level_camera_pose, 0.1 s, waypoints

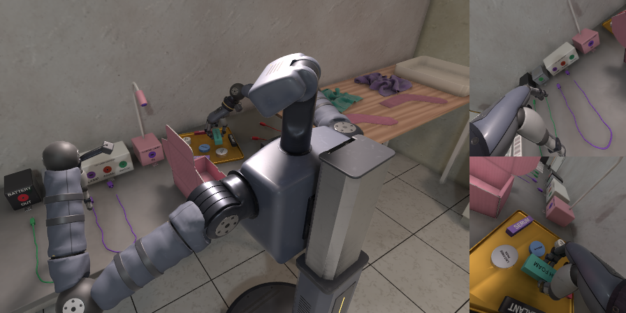R -99 739 1199, 0 100 0, -98 0 -19, 30, tips 15 24 124, 24 69 125, 6 69 125, -10 40 63, -21 39 57. L -442 584 645, 0 100 0, 59 0 -81, 96, tips 15 12 123, 23 -106 124, 6 -106 125, -10 -40 66, -21 -39 60. Base. Camera 1588, -1 58 81, 100 2 0
R475685550500600500402500481030t500500500i500500500m500500500r500500500l500500500 L390646411500600500559500419096t500500500i500500500m500500500r500500500l500500500 B500500500

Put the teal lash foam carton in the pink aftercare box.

R471674531498600499400498491016t500510498i500494499m499494498r500500496l500500497 L389646411500600500559500419096l499500500
